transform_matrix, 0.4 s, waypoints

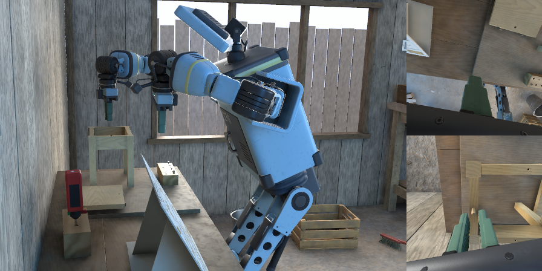R 564 -181 1053, -1 -1 -100, -24 97 0, 16. L 419 321 1103, 1 -12 -99, 1 -99 12, 0. Base. Camera 622 1818 1405, -21 -95 -21, -98 21 2
right matrix: -0.971 -0.241 -0.012 0.564 -0.241 0.971 -0.006 -0.181 0.013 -0.003 -1.000 1.053; gripper: 0.016
left matrix: 1.000 0.006 0.006 0.419 0.007 -0.993 -0.117 0.321 0.005 0.117 -0.993 1.103; gripper: 0.000
base: 0.000 0.000 0.000

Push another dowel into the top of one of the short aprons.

right matrix: -0.970 -0.241 -0.011 0.563 -0.241 0.971 -0.006 -0.181 0.013 -0.003 -1.000 1.053; gripper: 0.000
left matrix: 1.000 0.006 0.006 0.419 0.007 -0.993 -0.117 0.321 0.005 0.117 -0.993 1.104
